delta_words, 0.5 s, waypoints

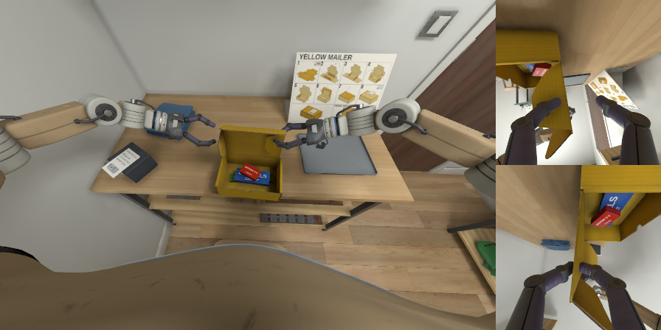R 97 420 371, -85 49 18, -19 2 -98, 0, tips 0 -10 144, 0 7 144. L -129 436 413, 87 47 16, -11 -13 99, 53, tips 0 35 146, 0 -34 146. Base. Head 5 57. Camera 601, 0 84 54, 100 0 0

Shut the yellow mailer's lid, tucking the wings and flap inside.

R left 1 down 2 near 1 open 1t500527483i500461471 L right 28 up 19 near 24 tipnear 1 cw 1 close 14t500492500i500508500 B500500500
